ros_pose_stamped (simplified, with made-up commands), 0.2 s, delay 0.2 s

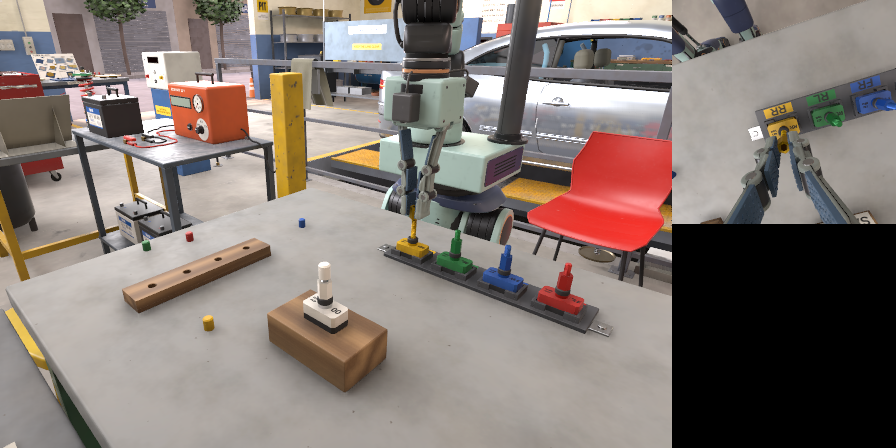R 394 190 976, 0 0 -100, 3 100 0, 13. Base. Camera 917 512 1201, -67 -63 -39, -68 73 -1
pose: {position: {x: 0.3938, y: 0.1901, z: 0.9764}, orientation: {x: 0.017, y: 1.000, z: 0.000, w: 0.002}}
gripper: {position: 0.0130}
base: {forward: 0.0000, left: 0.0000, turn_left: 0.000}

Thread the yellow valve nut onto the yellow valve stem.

pose: {position: {x: 0.3932, y: 0.1889, z: 0.9480}, orientation: {x: 0.017, y: 1.000, z: 0.000, w: 0.002}}
gripper: {position: 0.0004}
